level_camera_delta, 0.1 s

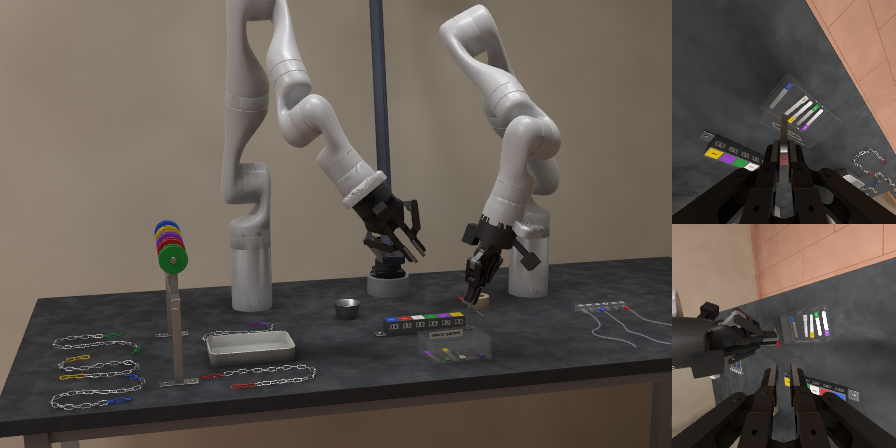R 139 350 1620, 63 78 -3, -78 62 -9, 13. L 256 435 1618, -33 94 4, -51 -14 -85, 8. Camera 555, 0 18 98, 100 1 0

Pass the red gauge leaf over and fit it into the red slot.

R524502503504505500500 L504495501507486510492
